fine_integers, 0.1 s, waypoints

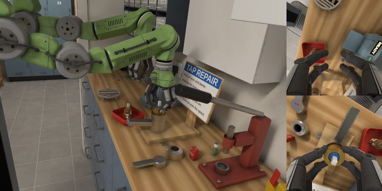R 583 -96 119, 0 0 -100, -62 79 0, 27, tips 20 -21 145, 18 22 145, -18 20 145, -18 -21 145. L 542 122 162, 0 0 -100, 84 54 0, 27, tips 18 21 147, 18 -21 147, -18 -22 147, -18 22 147. Base. Camera 379 -820 477, 17 90 -39, 98 -16 6
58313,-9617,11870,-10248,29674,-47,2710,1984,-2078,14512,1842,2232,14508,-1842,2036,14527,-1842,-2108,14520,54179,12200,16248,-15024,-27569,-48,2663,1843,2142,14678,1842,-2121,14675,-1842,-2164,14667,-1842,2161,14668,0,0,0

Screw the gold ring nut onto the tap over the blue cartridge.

58243,-9605,12025,-6115,30815,-68,1185,1731,747,13106,2342,-1969,12008,-1342,-2070,12026,-1342,1989,12119,54100,12160,16292,-15105,-27629,45,2726,1843,2169,14610,1842,-2133,14682,-1842,-2105,14601,-1842,2101,14602,0,17,0
